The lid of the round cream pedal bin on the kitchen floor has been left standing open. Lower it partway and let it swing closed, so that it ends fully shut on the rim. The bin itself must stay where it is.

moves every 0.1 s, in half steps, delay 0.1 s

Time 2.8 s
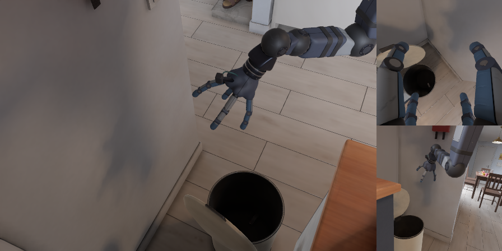C554 R507693392441578480521539590150t500414647i586500647m500586647r414500647e604662423

R509524408484476524500
R505524408482476526500
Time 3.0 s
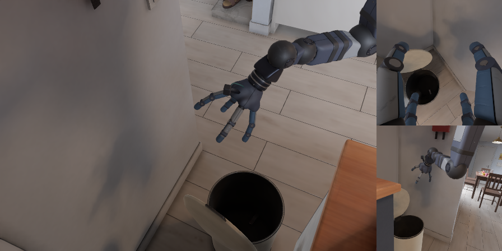C554 R508696382436571471509544589150t500414647i586500647m500586647r414500647e608663423

R507526414482478524500
R505522428484482518500
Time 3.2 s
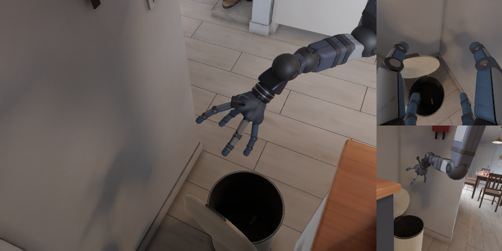C554 R508698371433563461497550586150t500414647i586500647m500586647r414500647e611664423

R502516450486488512500
R500508476
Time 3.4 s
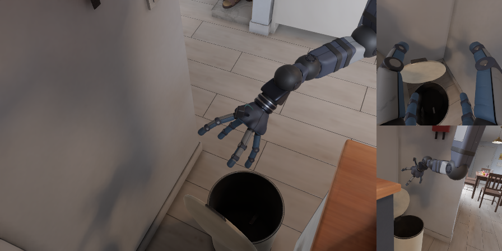C554 R509700364432557453489555583150t500414647i586500647m500586647r414500647e611664423

R500502494498498502500
hold
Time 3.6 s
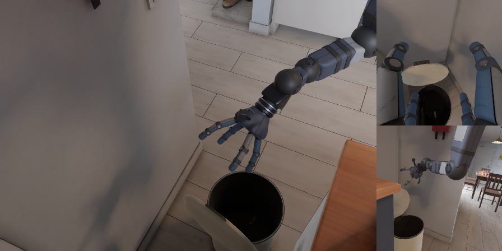C554 R509700362432555451487556582150t500414647i586500647m500586647r414500647e611664423

hold
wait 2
B499496505
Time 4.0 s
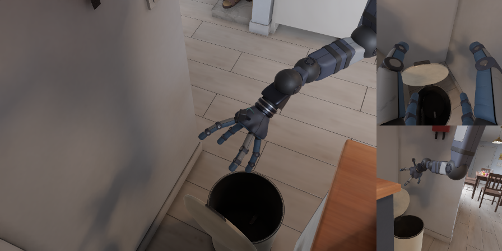C554 R509700362432554451486556582150t500414647i586500647m500586647r414500647e611664423

B498486516
B496474530
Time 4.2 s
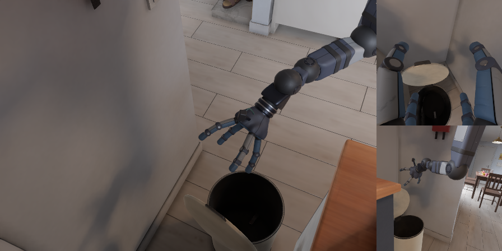C554 R509700362432554450486556581150t500414647i586500647m500586647r414500647e611664423

B495463543
B494454554
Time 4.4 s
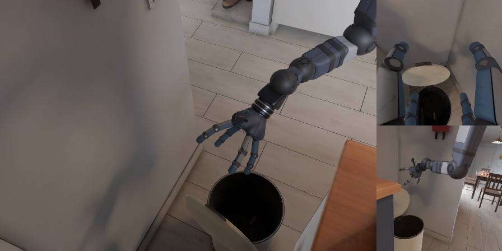C554 R507700360435554447481556581150t500414647i586500647m500586647r414500647e607664426

B494447562
B493442568
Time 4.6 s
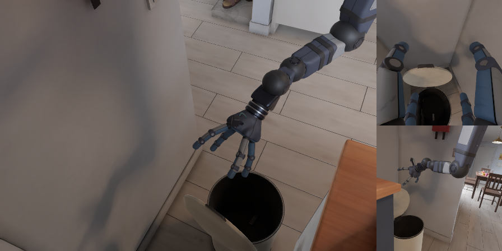C554 R505700356440554442474556579150t500414647i586500647m500586647r414500647e599664430

B493439572
B493438574
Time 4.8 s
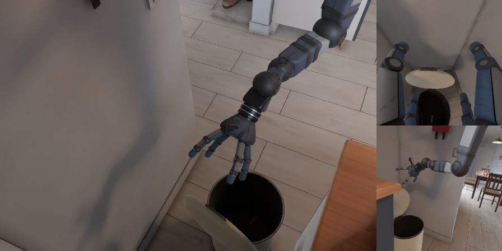C554 R502700352447554435466556575150t500414647i586500647m500586647r414500647e588664435

B494439573
B494442568
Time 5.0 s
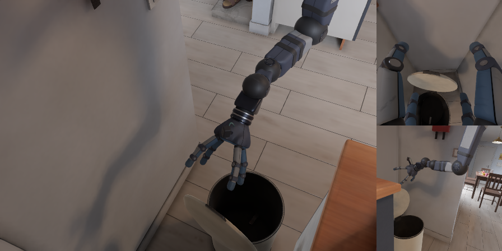C554 R500700346454554430457556571150t500414647i586500647m500586647r414500647e576664439

B494448561
B494456553
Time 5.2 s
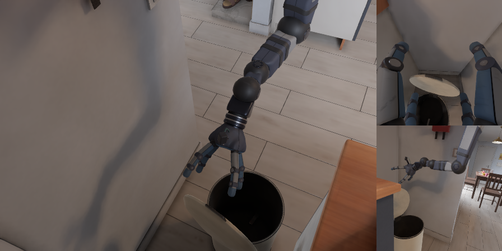C554 R499700341462554425450556566150t500414647i586500647m500586647r414500647e564664442

B495465542
B497475530
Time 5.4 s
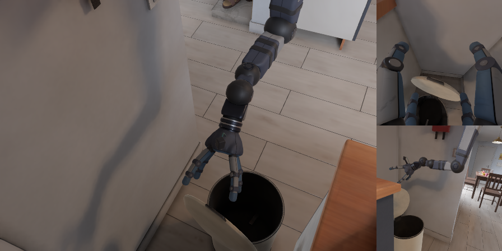C554 R498700338468554423445556562150t500414647i586500647m500586647r414500647e555664443

B498486516
hold
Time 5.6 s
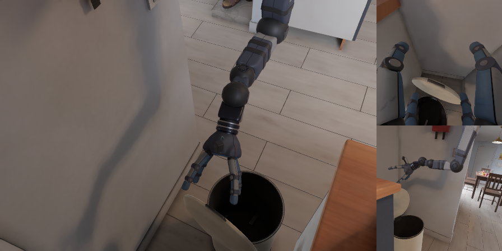C554 R498700335471554421443556560150t500414647i586500647m500586647r414500647e549664443

hold
hold
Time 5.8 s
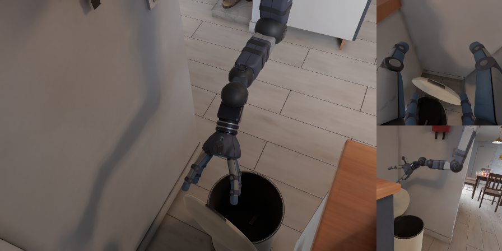C554 R498700336471554421443556560150t500414647i586500647m500586647r414500647e548664443

hold
hold
R488510478500492500500
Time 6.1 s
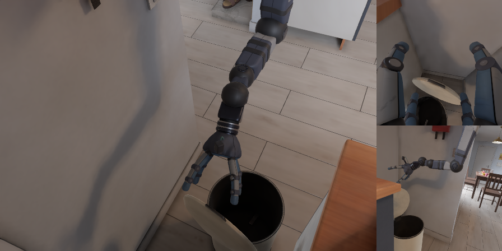C554 R498700336471554421443556560150t500414647i586500647m500586647r414500647e548664443

R478526456500486500500
R474548450502482500500
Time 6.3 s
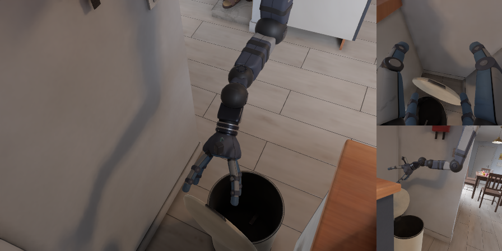C554 R498702334473555421441556558150t500414647i586500647m500586647r414500647e547663441

R480574460502482500500
R488576478502488500500
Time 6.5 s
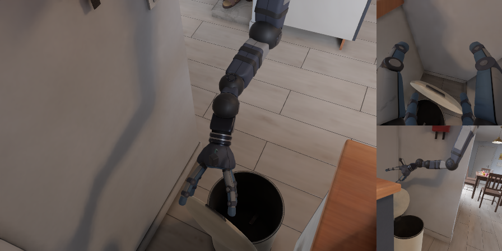C554 R495707328478555419438556555150t500414647i586500647m500586647r414500647e541661435

R500570496
R506560506
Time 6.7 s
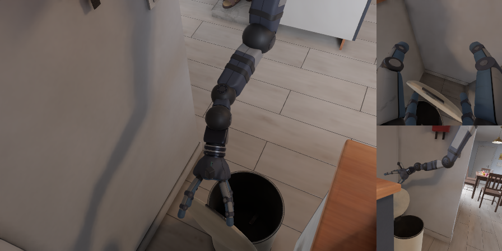C554 R493715325482555419435555552150t500414647i586500647m500586647r414500647e536659430

R506548508
R512536514502500500500
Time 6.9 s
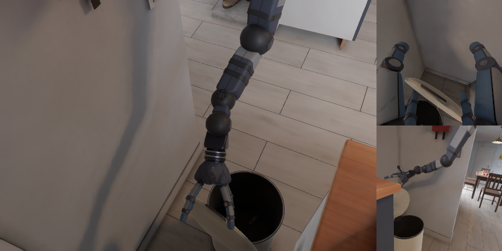C554 R494722325483555419435555552150t500414647i586500647m500586647r414500647e535658427

R520526520502498502500
R530520532502496504500
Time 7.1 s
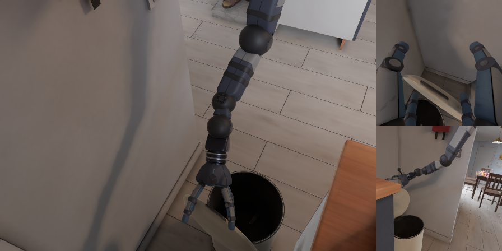C554 R495726327483556419435555552150t500414647i586500647m500586647r414500647e535657427

R538514540504496506500
R548518548504496506500
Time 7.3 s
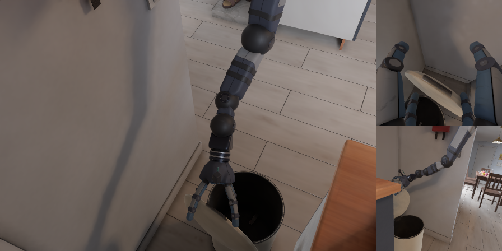C554 R498728330483556419433554551150t500414647i586500647m501586647r414500647e537659430

R551520554504494506500m497501500
R555522559504494506500
